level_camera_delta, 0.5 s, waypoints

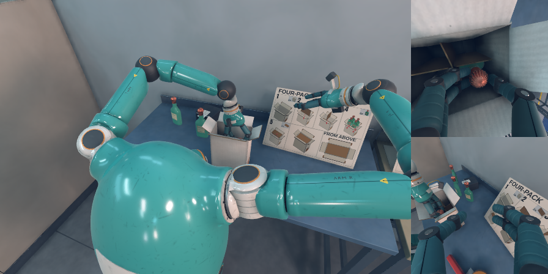R 340 421 674, -46 53 71, 84 0 54, 46, tips 0 -32 145, 12 31 146, -12 31 146. L 111 592 667, 24 96 -11, 81 -26 -53, 29, tips 0 23 145, 12 -24 147, -12 -22 147. Base. Camera 1624, -4 64 76, 100 5 0

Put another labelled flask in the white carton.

R481508516493508503501t500500500i500500500m500500500 L497482502500500500502t500502499i500500500m500499500 B500500500
